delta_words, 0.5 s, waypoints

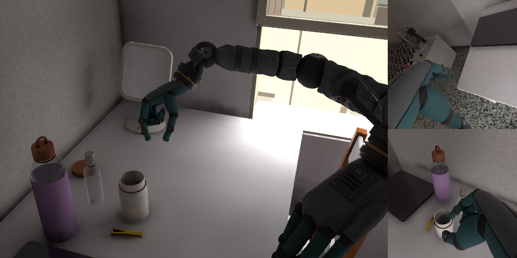R -79 512 788, -3 81 -58, -100 0 5, 15, tips 15 26 125, 16 68 126, 7 44 70, -10 39 64, -22 40 58. L 158 399 348, 0 100 0, 89 0 46, 96, tips 15 12 123, 21 -106 124, 4 -106 125, -13 -107 122, -28 -104 102. Camera 1452, 1 53 85, 100 -1 0

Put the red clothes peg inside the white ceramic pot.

R right 12 up 4 away 10 tipaway 0 open 9t500494500i499506500m500500503r500501502l501499502 L left 1 near 1
